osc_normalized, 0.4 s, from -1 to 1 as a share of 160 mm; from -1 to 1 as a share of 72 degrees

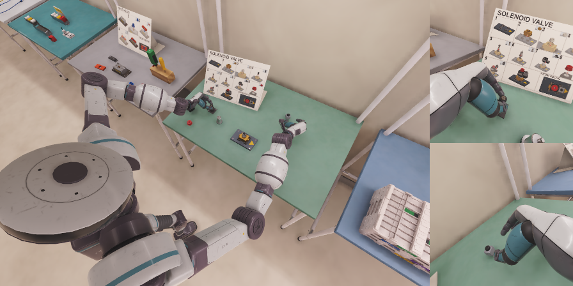R 976 144 929, 39 71 -58, 88 -48 1, 28, tips 21 25 153, 22 91 155, 9 54 93. L 625 547 908, 59 -31 -74, -47 -88 0, 6, tips 21 -38 153, 24 -74 155, 9 -53 89. Base. Camera 298 -295 1996, 17 46 -87, 87 -49 -9

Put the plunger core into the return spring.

[0.000, 0.000, 0.000, 0.000, 0.000, 0.000, 0.54, 0.000, 0.000, 0.000, 0.000, 0.000, 0.000, 0.000, 0.000, 0.000, 0.000, -0.001, 0.019, 0.000, 0.000, 0.000, 1.00, -0.001, -0.007, -0.003, 0.001, 0.006, -0.004, 0.000, 0.001, -0.023, 0.000, 0.000, 0.000]
